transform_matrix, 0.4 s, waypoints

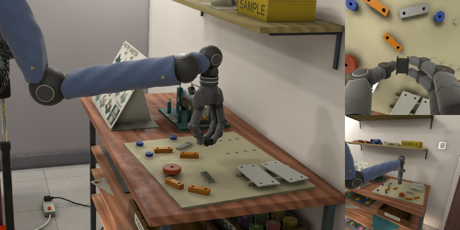R 531 -775 847, -1 -1 -100, 95 -31 0, 22, tips 0 -23 176, 15 22 178, -15 22 178. Base. Camera -1007 -1558 1464, 82 49 -30, 52 -85 4
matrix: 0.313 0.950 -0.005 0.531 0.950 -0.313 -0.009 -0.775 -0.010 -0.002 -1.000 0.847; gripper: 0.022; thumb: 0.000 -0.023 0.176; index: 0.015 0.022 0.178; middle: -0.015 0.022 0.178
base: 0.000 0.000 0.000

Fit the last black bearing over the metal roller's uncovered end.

matrix: 0.692 0.722 0.005 0.616 0.722 -0.692 -0.006 -0.674 -0.001 0.008 -1.000 0.858; gripper: 0.008; thumb: 0.000 -0.013 0.173; index: 0.015 0.015 0.176; middle: -0.015 0.014 0.176
